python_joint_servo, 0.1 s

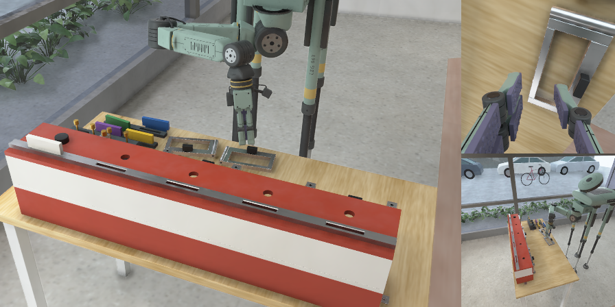R joints 71 92 -78 137 -86 82 -42, 601 30 860, 21 19 -96, -92 -29 -26, 34. Torso joints 608. Base. Camera 1853 359 1679, -79 -24 -56, -30 95 2
arm.servo_j([1.242, 1.607, -1.359, 2.385, -1.509, 1.426, -0.729])
arm.gripper.move(0.034)
torso.move(0.608)
base.move(0.000, 0.000, 0.000)

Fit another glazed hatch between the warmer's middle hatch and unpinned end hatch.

arm.servo_j([1.262, 1.574, -1.397, 2.371, -1.360, 1.453, -0.567])
